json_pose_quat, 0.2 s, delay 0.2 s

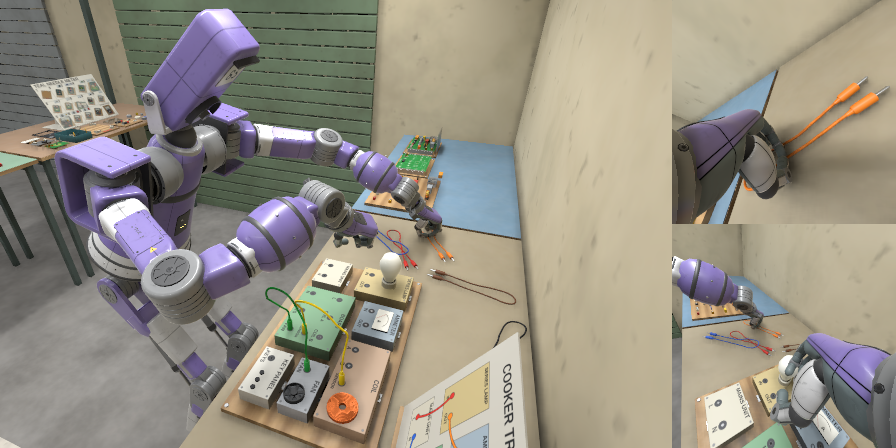R 516 39 188, -24 29 -93, 76 65 0, 13, tips 17 27 106, 17 67 108, 7 44 74, -10 40 66. L 652 466 -15, -7 12 -99, -83 -55 -1, 0, tips 17 -41 106, 19 -54 108, 6 -44 70, -10 -40 62. Base. Camera 744 -697 694, -30 81 -50, 94 35 1
{"right": {"position": [0.516, 0.039, 0.188], "rotation": [0.173, -0.411, -0.891, -0.082], "gripper": 0.013, "thumb": [0.017, 0.027, 0.106], "index": [0.017, 0.067, 0.108], "middle": [0.007, 0.044, 0.074], "ring": [-0.010, 0.040, 0.066]}, "left": {"position": [0.652, 0.466, -0.015], "rotation": [0.035, -0.879, 0.471, 0.060], "gripper": 0.000, "thumb": [0.017, -0.041, 0.106], "index": [0.019, -0.054, 0.108], "middle": [0.006, -0.044, 0.070], "ring": [-0.010, -0.040, 0.062]}, "base": [0.000, 0.000, 0.000]}

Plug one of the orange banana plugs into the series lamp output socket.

{"right": {"position": [0.517, 0.039, 0.188], "gripper": 0.014, "index": [0.017, 0.068, 0.108], "middle": [0.007, 0.043, 0.074], "ring": [-0.010, 0.040, 0.067]}, "left": {"position": [0.651, 0.465, -0.002], "rotation": [0.033, -0.879, 0.472, 0.063], "thumb": [0.018, -0.050, 0.101], "index": [0.021, -0.044, 0.102], "middle": [0.006, -0.044, 0.066], "ring": [-0.010, -0.040, 0.058]}}
